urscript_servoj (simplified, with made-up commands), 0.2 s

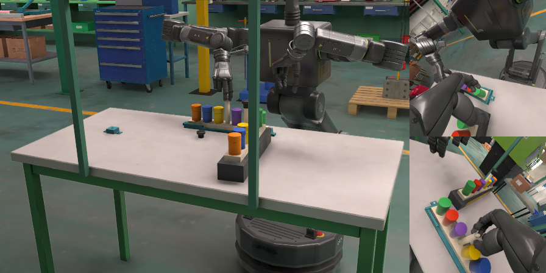R joints 112 50 -100 133 69 -60 56, 399 -90 135, 0 0 -100, 81 59 0, 7, tips 8 34 123, 25 55 125, 5 56 125, -10 43 56, -22 42 51. L joints 102 52 -78 106 131 -87 -62, 375 159 202, 0 0 -100, 50 87 0, 60, tips 15 -9 125, 24 -84 125, 6 -84 125, -10 -40 66, -22 -39 59. Torso joints 222. Base. Camera 1934 921 632, -76 -56 -34, -58 81 -3
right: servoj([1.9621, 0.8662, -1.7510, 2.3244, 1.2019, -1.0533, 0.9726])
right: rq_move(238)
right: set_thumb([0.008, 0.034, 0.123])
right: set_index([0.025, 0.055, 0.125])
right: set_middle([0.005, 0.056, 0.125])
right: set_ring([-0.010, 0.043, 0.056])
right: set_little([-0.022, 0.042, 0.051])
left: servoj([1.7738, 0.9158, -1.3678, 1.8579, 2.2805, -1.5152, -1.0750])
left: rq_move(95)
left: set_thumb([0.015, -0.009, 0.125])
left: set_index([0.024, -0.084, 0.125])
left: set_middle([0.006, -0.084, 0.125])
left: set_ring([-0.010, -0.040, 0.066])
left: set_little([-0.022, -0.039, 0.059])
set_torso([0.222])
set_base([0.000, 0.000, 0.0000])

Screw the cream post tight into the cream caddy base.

right: servoj([1.9681, 0.8625, -1.7465, 2.3254, 1.2057, -1.0620, 0.9819])
right: rq_move(239)
right: set_thumb([0.008, 0.033, 0.123])
right: set_index([0.025, 0.056, 0.125])
right: set_middle([0.005, 0.057, 0.125])
right: set_ring([-0.010, 0.042, 0.056])
right: set_little([-0.022, 0.041, 0.051])
left: rq_move(94)
left: set_little([-0.021, -0.039, 0.060])
set_base([0.000, 0.000, 0.0001])
